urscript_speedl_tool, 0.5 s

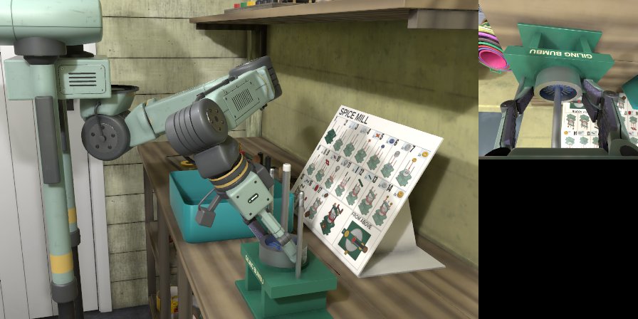R 73 335 740, 54 82 21, -37 0 93, 85. Base. Camera 448, 0 25 97, 100 -1 0

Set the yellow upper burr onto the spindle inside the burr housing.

speedl(in_tool([0.044, 0.005, -0.133, 0.00, 0.00, 0.00]), a=5)
rq_move(75)
set_base([0.000, 0.000, 0.000])
